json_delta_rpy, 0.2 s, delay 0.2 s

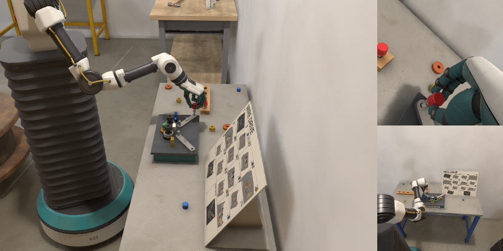R 532 -406 918, 0 0 -100, 97 -25 -1, 13, tips 15 33 124, 24 63 126, 5 60 125, -10 42 56, -22 41 51. Base. Camera 89 -1609 1696, 27 78 -57, 94 -33 0

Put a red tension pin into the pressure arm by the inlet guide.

{"arm": {"position": {"x": -0.6, "y": 0.7, "z": -5.0}, "grip": 0.00}}
